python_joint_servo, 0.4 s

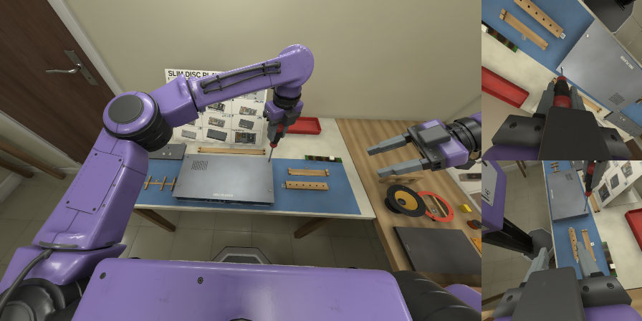R joints 126 101 76 116 -6 -115 -24, 362 -332 258, 2 70 -71, 100 -3 0, 55. L joints 106 -3 89 65 -36 -117 -46, 494 -99 205, 0 0 -100, -43 90 0, 30. Torso joints 665. Base. Head 2 55. Camera 122 3 589, 57 2 -82, 4 -100 0
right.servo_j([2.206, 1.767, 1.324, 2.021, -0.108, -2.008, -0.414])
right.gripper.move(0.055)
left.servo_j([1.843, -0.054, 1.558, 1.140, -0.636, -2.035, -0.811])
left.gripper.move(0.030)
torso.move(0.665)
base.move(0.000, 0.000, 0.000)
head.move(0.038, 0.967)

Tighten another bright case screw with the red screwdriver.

right.servo_j([2.206, 1.765, 1.324, 2.020, -0.108, -2.007, -0.412])
left.servo_j([1.975, 0.067, 1.462, 1.237, -0.506, -1.988, -0.338])
left.gripper.move(0.021)
